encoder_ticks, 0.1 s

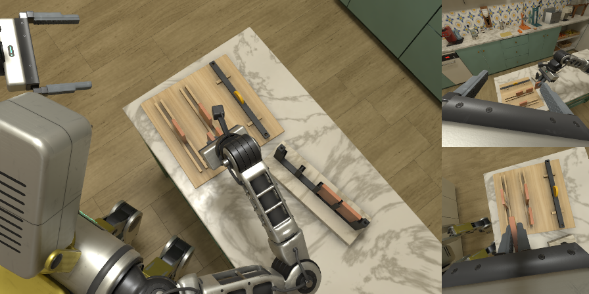R joints 62 46 -46 119 -95 89 -4, 416 -112 198, 18 45 -87, 93 -37 0, 9. L joints 104 54 -36 128 -86 85 25, 345 124 504, 72 -57 -40, -69 -66 -29, 110. Torso joints 383. Base. Camera 168 -296 1117, 26 17 -95, 54 -84 -1
2749,2570,1522,3403,964,3065,2000,9,3226,2664,1643,3508,1068,3012,2337,110,383,0,0,2048

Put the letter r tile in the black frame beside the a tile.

2728,2641,1560,3341,1023,3063,1859,0,3226,2664,1642,3508,1068,3013,2338,110,383,0,0,2048
